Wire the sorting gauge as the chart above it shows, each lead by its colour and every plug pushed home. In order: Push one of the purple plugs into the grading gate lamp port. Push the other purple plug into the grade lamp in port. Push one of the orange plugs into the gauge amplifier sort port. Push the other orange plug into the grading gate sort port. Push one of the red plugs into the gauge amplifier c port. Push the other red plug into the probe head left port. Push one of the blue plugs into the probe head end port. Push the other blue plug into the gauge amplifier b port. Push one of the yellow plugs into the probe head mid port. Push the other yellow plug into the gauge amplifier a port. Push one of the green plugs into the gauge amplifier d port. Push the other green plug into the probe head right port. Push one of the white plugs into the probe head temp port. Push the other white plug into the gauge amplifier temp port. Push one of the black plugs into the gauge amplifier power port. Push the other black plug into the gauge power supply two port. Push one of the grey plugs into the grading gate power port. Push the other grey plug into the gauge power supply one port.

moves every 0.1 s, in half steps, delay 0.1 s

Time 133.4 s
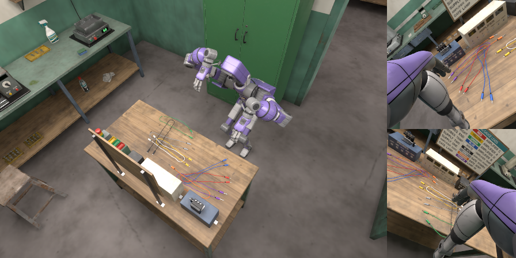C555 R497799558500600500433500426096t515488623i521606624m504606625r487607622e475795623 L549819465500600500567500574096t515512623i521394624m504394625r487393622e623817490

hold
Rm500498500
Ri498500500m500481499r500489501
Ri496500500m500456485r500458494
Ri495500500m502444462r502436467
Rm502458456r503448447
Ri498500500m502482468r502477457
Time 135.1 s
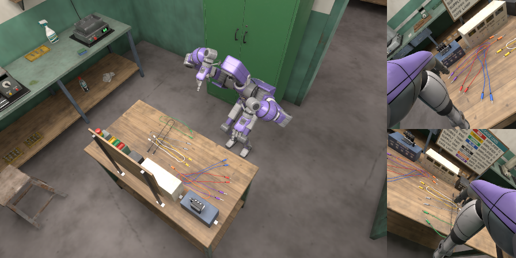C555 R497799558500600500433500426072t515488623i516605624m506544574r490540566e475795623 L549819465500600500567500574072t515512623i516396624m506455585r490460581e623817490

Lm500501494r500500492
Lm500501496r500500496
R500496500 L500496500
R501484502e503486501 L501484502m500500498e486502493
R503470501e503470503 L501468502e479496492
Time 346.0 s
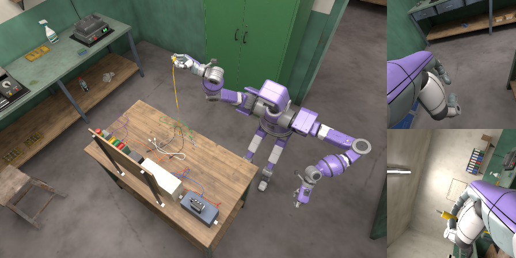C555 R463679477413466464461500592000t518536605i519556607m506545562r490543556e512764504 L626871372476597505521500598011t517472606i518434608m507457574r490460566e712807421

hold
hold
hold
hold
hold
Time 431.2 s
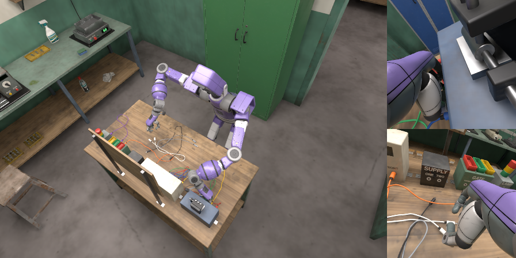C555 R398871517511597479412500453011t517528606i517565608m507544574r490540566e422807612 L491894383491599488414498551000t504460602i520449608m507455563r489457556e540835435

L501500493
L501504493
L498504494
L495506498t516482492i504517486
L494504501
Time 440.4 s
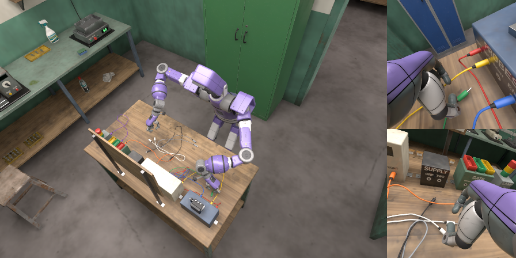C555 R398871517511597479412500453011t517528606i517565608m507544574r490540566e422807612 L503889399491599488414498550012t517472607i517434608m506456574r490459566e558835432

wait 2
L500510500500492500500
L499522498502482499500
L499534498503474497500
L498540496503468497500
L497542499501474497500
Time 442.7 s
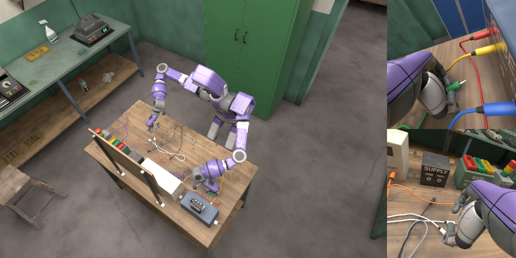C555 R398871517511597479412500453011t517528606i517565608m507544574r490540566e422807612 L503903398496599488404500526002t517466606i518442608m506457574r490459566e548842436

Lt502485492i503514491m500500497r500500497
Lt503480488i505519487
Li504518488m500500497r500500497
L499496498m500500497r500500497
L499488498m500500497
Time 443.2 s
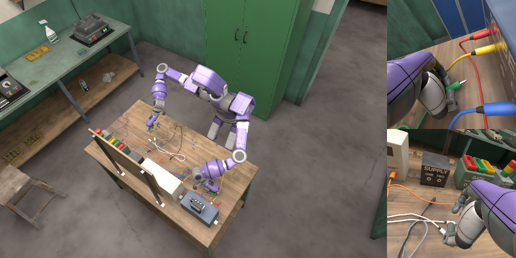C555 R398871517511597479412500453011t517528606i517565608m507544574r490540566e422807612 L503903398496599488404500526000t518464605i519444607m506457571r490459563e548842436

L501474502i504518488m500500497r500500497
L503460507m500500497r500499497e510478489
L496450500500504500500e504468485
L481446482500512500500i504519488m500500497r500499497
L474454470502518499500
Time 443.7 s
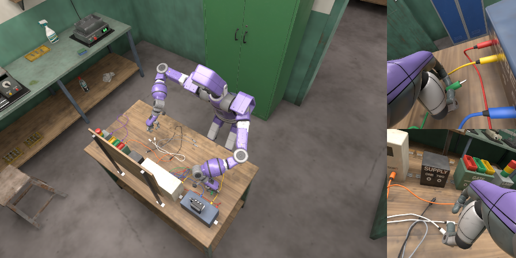C555 R398871517511597479412500453011t517528606i517565608m507544574r490540566e422807612 L503895399496599488404499528000t518464605i519444607m506457566r490459558e550838434

L474468465500518500500
L483482475500512500500t502481488m500499498r500499499
L491492489
hold
hold
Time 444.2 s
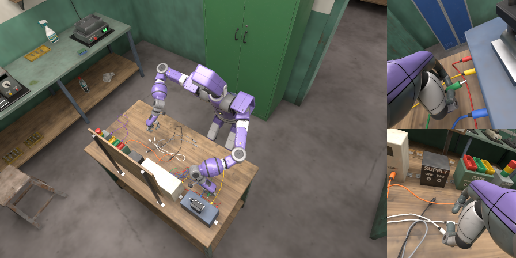C555 R398871517511597479412500453011t517528606i517565608m507544574r490540566e422807612 L498888392495599489408499539000t517463605i519444608m506456563r490457556e546833433

L508504508500506500500
L513508516504512498500
L521512524506516498500
L525514528506520498500
L522512525506518498500
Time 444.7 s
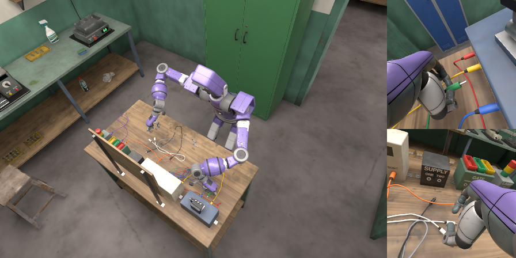C555 R398871517511597479412500453011t517528606i517565608m507544574r490540566e422807612 L500889395495600491411499546000t517463605i519444608m506456563r490457556e551834432

L518508521506514498500
L509506511504508498500
hold
Lt504482489i504519486m500499500
hold
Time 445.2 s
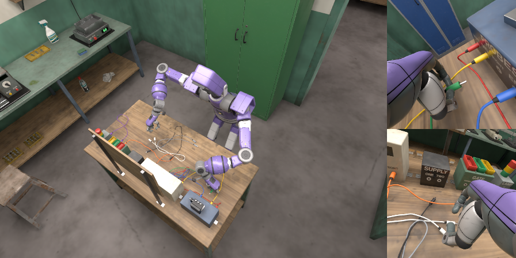C555 R398871517511597479412500453011t517528606i517565608m507544574r490540566e422807612 L504891400496600495416499555000t517463605i519444608m506456563r490457556e557835432

L497500499
L492502491
L482506479500498500500
L476510469500496500500
L472512464500494500500e456494504
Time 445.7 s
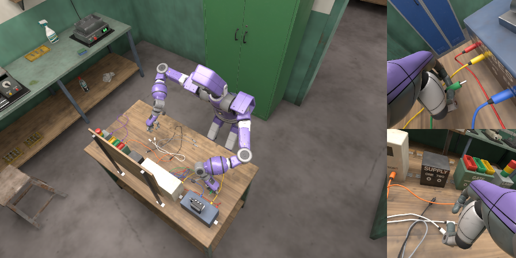C555 R398871517511597479412500453011t517528606i517565608m507544574r490540566e422807612 L502892398496600495416499554000t517463605i519444608m506455563r490457556e554835432

L472510466
L477506471500498500500
L481504476
L486502482
L491500489
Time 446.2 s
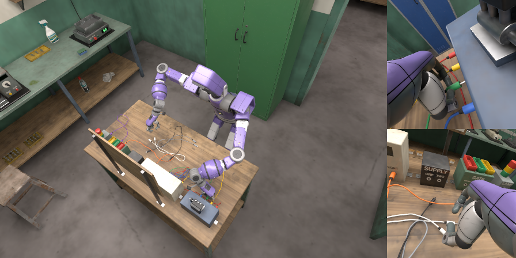C555 R398871517511597479412500453011t517528606i517565608m507544574r490540566e422807612 L495894389496600496414499552000t517463605i519444608m506455563r490457556e543834434

L494500492
hold
L497498497
hold
hold
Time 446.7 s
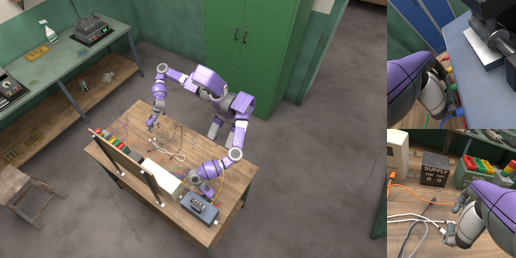C555 R398871517511597479412500453011t517528606i517565608m507544574r490540566e422807612 L494894388496600496414499552000t517463605i519444608m506455563r490457556e541834434

L493498494
L489498490
L489498490
L490498491
L488498492
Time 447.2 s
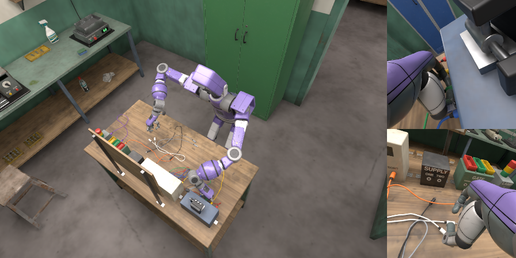C555 R398871517511597479412500453011t517528606i517565608m507544574r490540566e422807612 L494894386496600496414499551000t516463605i519444608m506455563r490457556e540833434

L485498491
L485498491
L485498491
L488498492
hold
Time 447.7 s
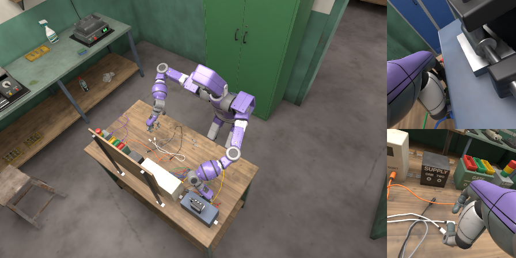C555 R398871517511597479412500453011t517528606i517565608m507544574r490540566e422807612 L492894385496600496414499551000t516463605i519444608m506455563r490457556e538833435

hold
L492498497t503491496i502511494
L496500500500500500500t500500499i500501500
L497500499t500501500i500499500
L498500501t500502499i500499499
L498500501t500503501i500499499
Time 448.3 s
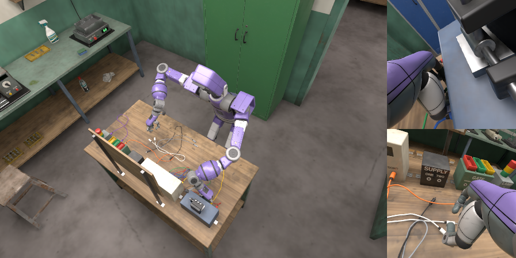C555 R398871517511597479412500453011t517528606i517565608m507544574r490540566e422807612 L492894385496600496414499551001t515464605i518442609m506455563r490457556e538833435

L501498502t501504500i500499499
L502488504t501507501i499495499m500501504r500501504
L505476511t502508501m500502507r500502506
L516462522t502506502m500502507r500503507
L528454536t502500501i500499500m500500506r500501505e549482483
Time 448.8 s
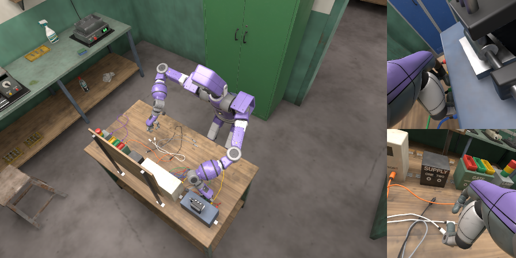C555 R398871517511597479412500453011t517528606i517565608m507544574r490540566e422807612 L493891386496600496414499551008t516470605i518437608m506456566r490458559e540832434

L536450554500504500500m500500505r500500504e564474481
L534454568500508500500t500498500m500500502r500500503e564462481
L507468571500518500500m500500502e535458485
L476482565502530499500e501458491
L454492555502536499500e481460495
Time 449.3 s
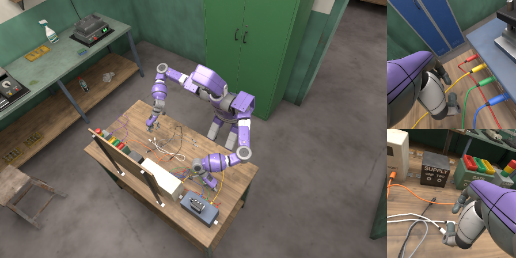C555 R398871517511597479412500453011t517528606i517565608m507544574r490540566e422807612 L499880400495600494418499557009t518470607i518436608m506457573r490460566e553825430

L448498546500536500500e471472499
L445500545500536500500e468486503
L446498543498536501500
L446498543499534503500
L443500544499536503500
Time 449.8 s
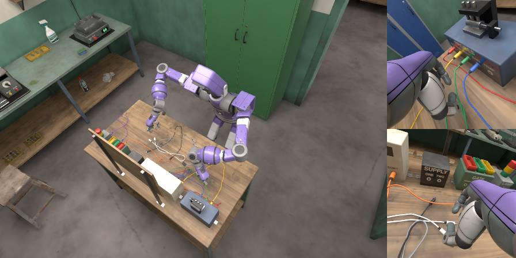C555 R398871517511597479412500453011t517528606i517565608m507544574r490540566e422807612 L485878413493600495441500581009t517470607i518436608m506457574r490460566e547819430

L444498542499536503500
L446498543499536503500e470494506
L445498543499536503500e468490507
L445498543499536503500
L443498544501536502500
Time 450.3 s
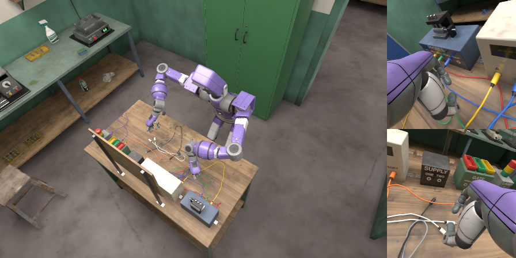C555 R398871517511597479412500453011t517528606i517565608m507544574r490540566e422807612 L470878425490599497471500596009t517470607i518436608m506457574r490460566e539818431

L446498543501534502500
L456500534499530503500
L464500527499524503500
L480500515501512502500
hold
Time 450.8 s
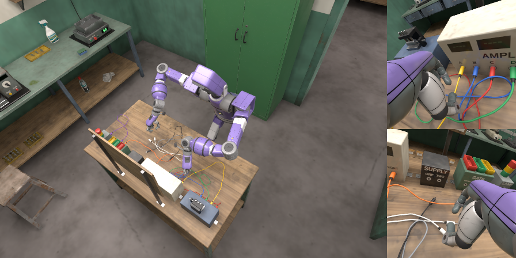C555 R398871517511597479412500453011t517528606i517565608m507544574r490540566e422807612 L457878435489599500500500600009t517470607i518436608m506457574r490460566e532818434

hold
hold
L500500500
hold
B499498496
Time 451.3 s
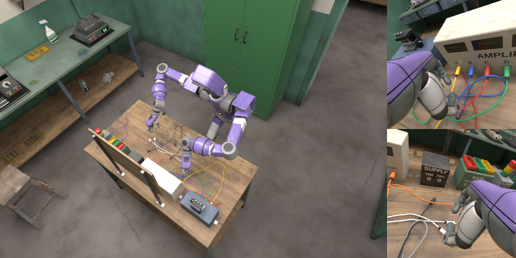C555 R398871517511597479412500453011t517528606i517565608m507544574r490540566e422807612 L456878436488599500502500600009t517470607i518436608m506457574r490460566e532818434

B497493486
B493486471
B488479456
B484474444
B482470435
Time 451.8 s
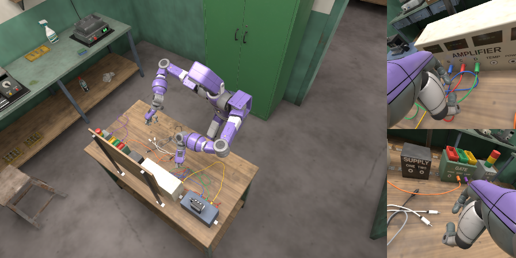C555 R392871537509597478408500462011t517528606i517566608m507544574r490540566e424807626 L442878451488599502511500599009t517470607i518436608m506457574r490460566e520818440

B481468430
B480467428
B480469430
B482472437
B485476446
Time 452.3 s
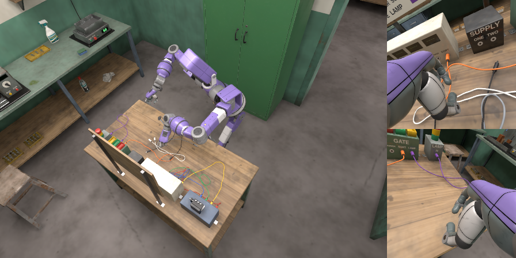C555 R388871592503597476401500487011t517528606i517566608m507544574r490540566e441807669 L414878496489599504536500593009t517470607i518436608m506457574r490460566e487818464

B489481458
B494488474
B498495489
hold
hold
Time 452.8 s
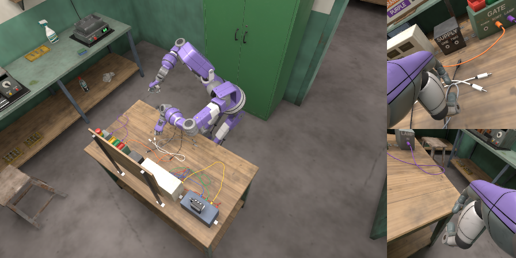C555 R391871615501597476400500498011t517528606i517565608m507544574r490540566e455807690 L406878517490599505546500589009t517470607i518436608m506457574r490460566e473818481

hold
hold
L486510493
L471522482
L457534475
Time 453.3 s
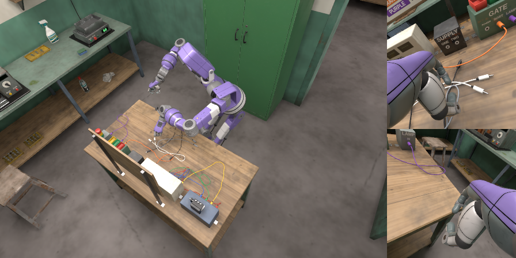C555 R391871615501597476400500497011t517528606i517565608m507544574r490540566e454807689 L404879514490599505546500589009t517470607i518436608m506457574r490460566e473819480

L450538474
L452534475
L465526480
L480514489
hold
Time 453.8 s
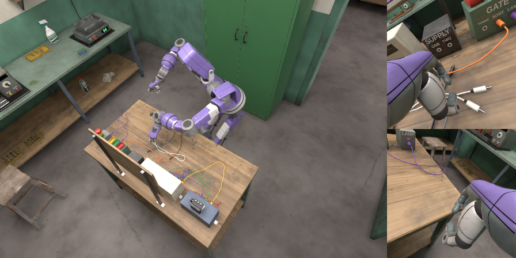C555 R391871615501597476400500497011t517528606i517565608m507544574r490540566e454807689 L394888508490599506546500589009t517470607i518436608m506457574r490460566e470824485

hold
L500500500
Le498492501
hold
L493506503500502500500t500502500i500499500
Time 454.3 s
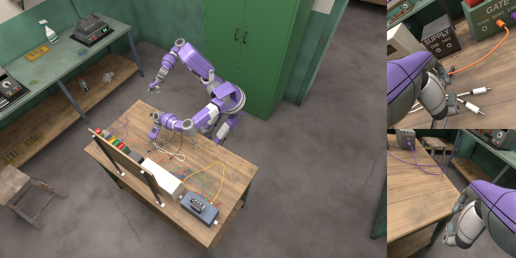C555 R391871615501597476400500497011t517528606i517565608m507544574r490540566e454807689 L393888508489599506546500589009t517470607i518436608m506457574r490460566e470823485

L482520510500506500500
L471532514500512500500
L460544519499516503500
L462548518499516503500
L473546514501512502500
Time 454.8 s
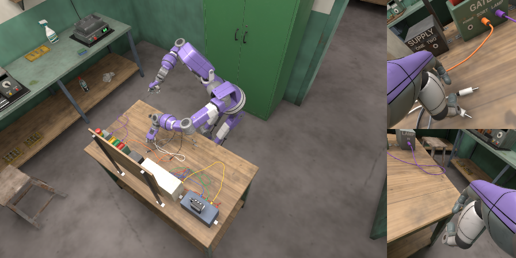C555 R391871615501597476400500497011t517528606i517565608m507544574r490540566e454807689 L386895512490599506554500584011t517472607i518435608m506457574r490460566e467827490

L485538506
L494528502500502500500
L498516501
hold
hold
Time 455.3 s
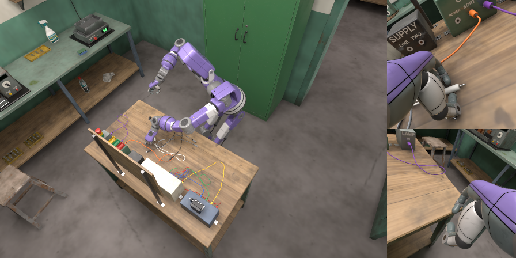C555 R391871615501597476400500497011t517528606i517565608m507544574r490540566e454807689 L383903513490599507558500582011t517472606i518435608m506457574r490460566e466832495

hold
hold
Lt500495500i500505500
hold
Li500505500
Li501505500
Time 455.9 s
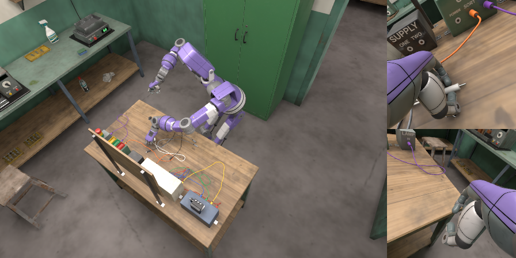C555 R391871615501597476400500497011t517528606i517565608m507544574r490540566e454807689 L383903513490599507557500582005t518468606i518439608m506457574r490460566e466832495

Lt500498500i501505500
Li501505500
Lt500499499i500503499
Lt501491495i502509494m500500498r500499498
Lt502483490i503515489m500500497r500500497
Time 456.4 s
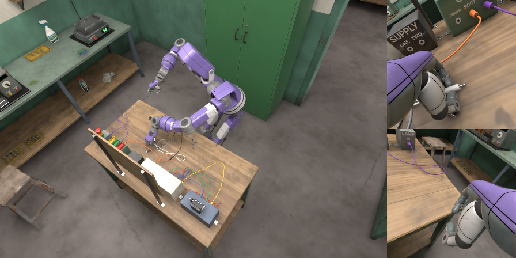C555 R391871615501597476400500497011t517528606i517565608m507544574r490540566e454807689 L383903513490599507557500582002t518467606i519443608m506457574r490460566e466832495

Lt502481489i503516488m500500497
L500494500t503481489i503517489m500500497r500500497
L500486500m500500497r500500497
L501468497m500500497e499476487
L505446496t502482490i504518489m500500497r500500497e502464480
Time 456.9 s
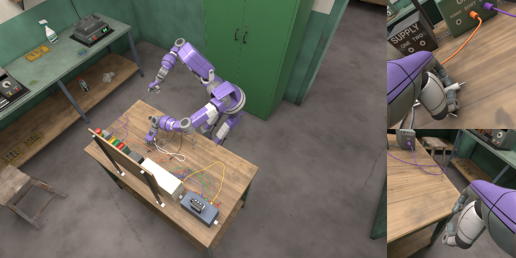C555 R391871615501597476400500497011t517528606i517565608m507544574r490540566e454807689 L383901513490599507557500582000t518464605i519444607m506456569r490460561e466832494

L507438495e505464476
L507440495i504518488m500500497r500499497e506466478
L507460497
Lm500500497r500499498
hold
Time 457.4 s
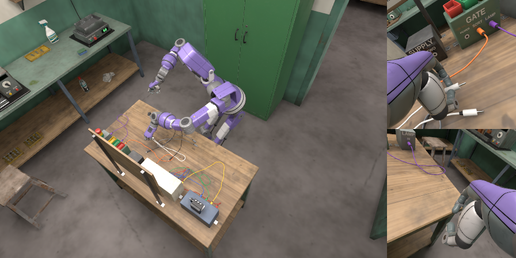C555 R391871615501597476400500497011t517528606i517565608m507544574r490540566e454807689 L385888512489599507558500582000t518464605i519444607m506456565r490459557e467823489

hold
Lm500499499r500499499
hold
L502500499
hold
hold
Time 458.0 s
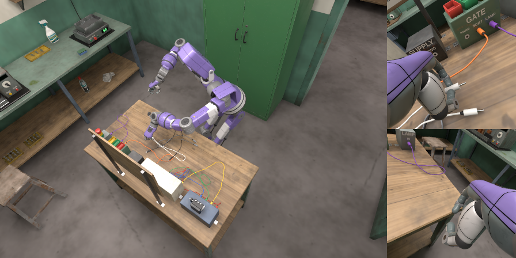C555 R391871615501597476400500497011t517528606i517565608m507544574r490540566e454807689 L385888512490599507558500582000t518464605i519444607m506455563r490457556e467823489

hold
L508476492504500505500
L516450487507500512500
L522426480511498515500
L527410476514498518500e546462441
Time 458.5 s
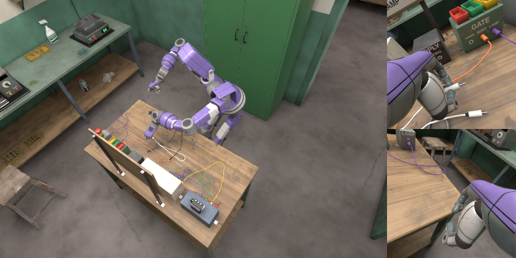C555 R391871615501597476400500497011t517528606i517565608m507544574r490540566e454807689 L387881510484598510557501582000t518464605i519444607m506455563r490457556e470821484

L528404475515498520500e555458440
L528404475515498520500e557464445
L528402475515500520500e557468451
L528402475512500519500e554470459
L527404477512498519500e554470464
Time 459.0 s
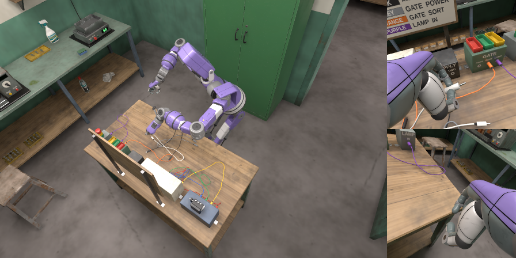C555 R391871615501597476400500497011t517528606i517565608m507544574r490540566e455807689 L394854504466591523556500583000t518464605i519444608m506455563r490457556e484812470

L526404480515498520500e552472469
L526402480515500520500e550474474
L525400483512500519500e549474477
L525400483512500519500e548476479
L524402485512500519500e545476483
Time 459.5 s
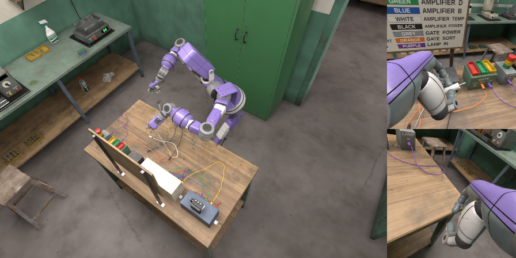C555 R391871615501597476400500497011t517528606i517565608m507544574r490540566e454807689 L401828499450580532555500583000t518464605i519444608m506455563r490457556e498804461

L524398485512502519500
L524398485514502518500
L522398484514500518500
L520400485512500519500
L519400488512500519500e525476498
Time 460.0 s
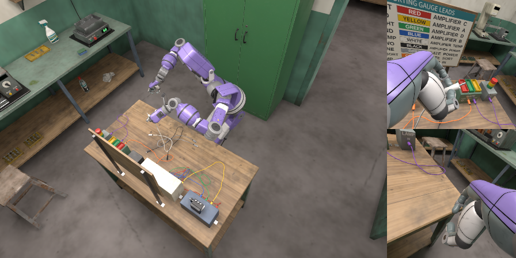C555 R391871615501597476400500497011t517528606i517565608m507544574r490540566e454807689 L406800495438566542555500583000t518464605i519444608m506455563r490457556e508799458

L517400488512500519500e522472499
L515396489512500519500
L515396489513500520500
L513402490513500520500
L513398490513498520500
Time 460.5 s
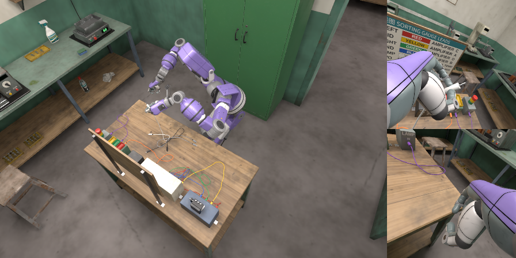C555 R391871615501597476400500497011t517528606i517565608m507544574r490540566e454807689 L410772492427549548555500583000t518464605i519444608m506455563r490457556e513793458

L515398494512492519500e496466511
L514400496513486520500e497462512
L515396500512480523500e490456517
L514402503511476521500
L513406505509472522500
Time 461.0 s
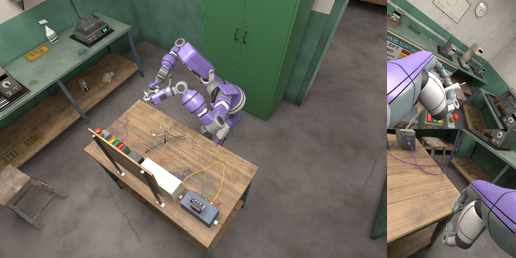C555 R391871615501597476400500497011t517528606i517565608m507544574r490540566e454807689 L414744491415528544546500589000t518464605i519444608m506455563r490457556e512784461

L511412506509470520500
L509416507507470521500
L510412509506470524500e481446537
L509408507505470526500e478448540
L509402507506474528500e464460544
